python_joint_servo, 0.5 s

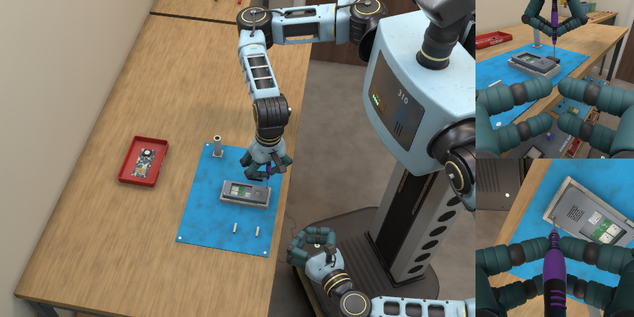R joints 81 28 -85 111 -98 95 -102, 397 -48 75, 1 -2 -100, 100 6 1, 3, tips 18 -10 107, 19 9 107, -19 5 109, -19 -4 109. L joints -8 63 -18 112 145 -55 -10, 375 142 76, 11 -99 -12, -99 -11 0, 3, tips 19 10 109, 19 -10 109, -19 -10 109, -19 10 109. Torso joints 652. Base. Camera 707 680 1135, -19 -59 -79, -95 31 0
right.servo_j([1.411, 0.492, -1.477, 1.934, -1.713, 1.655, -1.773])
right.gripper.move(0.003)
right.move_thumb(0.018, -0.010, 0.107)
right.move_index(0.019, 0.009, 0.107)
right.move_middle(-0.019, 0.005, 0.109)
right.move_ring(-0.019, -0.004, 0.109)
left.servo_j([-0.143, 1.099, -0.313, 1.950, 2.527, -0.956, -0.181])
left.gripper.move(0.003)
left.move_thumb(0.019, 0.010, 0.109)
left.move_index(0.019, -0.010, 0.109)
left.move_middle(-0.019, -0.010, 0.109)
left.move_ring(-0.019, 0.010, 0.109)
torso.move(0.652)
base.move(0.000, 0.000, 0.000)

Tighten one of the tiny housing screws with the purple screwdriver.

right.servo_j([1.367, 0.472, -1.443, 1.954, -1.715, 1.695, -0.812])
right.gripper.move(0.000)
right.move_thumb(0.018, 0.000, 0.100)
right.move_index(0.028, -0.006, 0.094)
right.move_middle(-0.019, -0.013, 0.092)
right.move_ring(-0.019, 0.014, 0.092)
left.servo_j([-0.141, 1.098, -0.313, 1.950, 2.527, -0.957, -0.181])
